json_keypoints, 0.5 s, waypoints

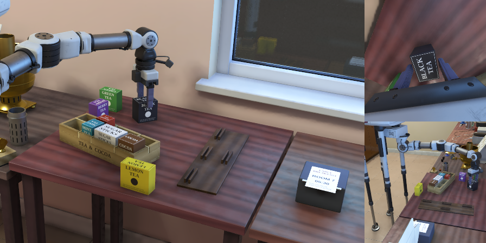R 928 -58 70, -1 -2 -100, -52 -86 2, 65. Base. Camera -468 -976 750, 80 44 -41, 50 -86 5
{"arm": {"points": [928.8, -56.4, 190.4, 949.9, -22.2, 69.7, 906.3, -94.6, 71.1]}, "base": [0.0, 0.0, 0.000]}

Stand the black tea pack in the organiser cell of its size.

{"arm": {"points": [926.5, -56.5, 210.8, 946.2, -28.9, 90.5, 906.9, -87.4, 91.2]}}
